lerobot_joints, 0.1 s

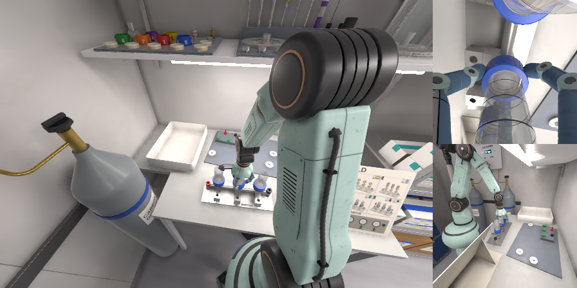R joints 19 16 135 3 25 35, 318 -112 108, 1 -1 -100, 55 -84 1, 53, tips 0 -35 146, 31 18 146, -29 16 146. Torso joints 318. Base. Camera 40 170 724, 63 -35 -69, -48 -87 0
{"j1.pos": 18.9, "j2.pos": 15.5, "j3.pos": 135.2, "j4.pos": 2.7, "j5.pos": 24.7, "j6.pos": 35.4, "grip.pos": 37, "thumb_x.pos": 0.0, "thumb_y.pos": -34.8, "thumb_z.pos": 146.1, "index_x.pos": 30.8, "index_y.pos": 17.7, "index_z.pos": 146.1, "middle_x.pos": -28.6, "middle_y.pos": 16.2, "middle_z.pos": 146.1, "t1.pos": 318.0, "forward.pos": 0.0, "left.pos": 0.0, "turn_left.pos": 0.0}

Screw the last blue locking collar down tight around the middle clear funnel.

{"j1.pos": 18.9, "j2.pos": 15.5, "j3.pos": 135.2, "j4.pos": 2.7, "j5.pos": 24.7, "j6.pos": 35.9, "grip.pos": 26, "thumb_x.pos": 0.0, "thumb_y.pos": -0.1, "thumb_z.pos": 129.1, "index_x.pos": -10.4, "index_y.pos": -5.8, "index_z.pos": 119.2, "middle_x.pos": 11.5, "middle_y.pos": -6.2, "middle_z.pos": 119.3, "t1.pos": 318.0, "forward.pos": 0.1, "left.pos": 0.0, "turn_left.pos": 0.0}
